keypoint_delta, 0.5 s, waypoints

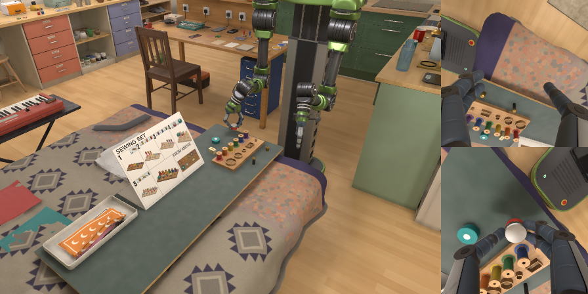R 67 964 1638, 4 100 1, 96 -4 27, 28, tips 0 -22 145, 12 23 146, -12 23 146. L 373 865 1333, -1 100 -1, -25 -1 -97, 100, tips 0 59 146, 12 -58 146, -12 -58 146. Base. Camera 1042, -1 56 83, 100 1 0

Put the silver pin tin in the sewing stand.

R505473432518499505490499497t500503499i500498499m500497499 L500500500499500495501500504t500500500i500500501m500500501 B500500500
